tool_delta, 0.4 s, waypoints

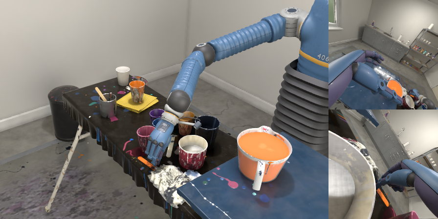R -6 781 891, -21 97 -15, -44 -23 -87, 0, tips 17 33 144, 15 51 142, 6 35 81, -8 31 71. L 597 296 761, -90 40 20, 20 -5 98, 116, tips 15 27 139, 23 -111 142, 6 -111 142, -11 -111 137. Camera 809, 2 53 85, 100 -3 0

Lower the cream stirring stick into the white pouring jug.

R501500505499500500501t498498499i499500500m500499500r500500501 L500500500
